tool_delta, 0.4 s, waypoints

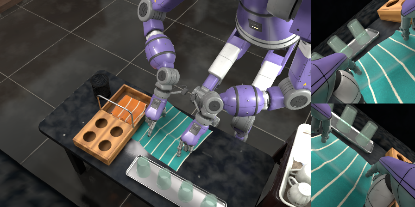R 5 1033 698, 0 100 0, -54 0 -84, 70, tips 16 -11 123, 15 105 123, 7 44 74, -10 41 66. L 128 1033 596, 0 100 0, 65 0 76, 68, tips 16 11 123, 16 -101 125, 6 -44 74, -10 -41 66. Base. Camera 1485, 0 79 62, 100 0 0

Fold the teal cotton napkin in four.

R501500475500500500501t500499499i500501500m500500499r500500500 L500500475500500500503t499502500i500495499m500500500r500500500 B500500500
